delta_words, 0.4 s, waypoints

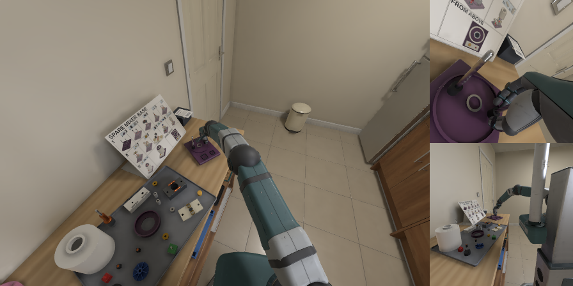R -63 734 747, 5 99 9, -41 -6 91, 21, tips 14 28 124, 24 64 125, 6 64 125. Base. Camera 780, 0 71 70, 100 0 0

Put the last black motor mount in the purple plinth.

R up 7 tipaway 0 open 6t501497500i500505500m500505500 B500500500
